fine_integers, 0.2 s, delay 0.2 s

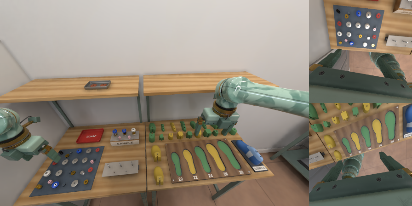R 405 -243 292, 0 0 -100, 0 -100 0, 110. L 320 448 239, 0 0 -100, -5 -100 0, 110. Base. Head 0 37. Camera 124 -1 662, 80 0 -60, 0 -100 0
40549,-24311,29207,-31407,15,22,11000,31983,44811,23905,-31398,752,-73,11000,0,0,0,29,6442

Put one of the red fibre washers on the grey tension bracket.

40521,-24223,29234,-31415,15,11,11000,31962,44893,23872,-31408,753,-85,11000,817,43,-115,30,6442
